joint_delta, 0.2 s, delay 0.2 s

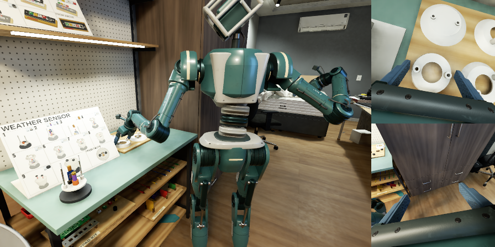R joints -42 41 79 114 113 -89 116, 265 -489 342, 70 48 -53, 66 -72 22, 110. L joints -34 20 42 110 -162 64 32, 225 599 44, 30 47 -83, 84 -55 -1, 98. Torso joints 489. Base. Camera -868 270 504, 95 -5 -31, -5 -100 1

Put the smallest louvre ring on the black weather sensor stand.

L500500500500500500500474
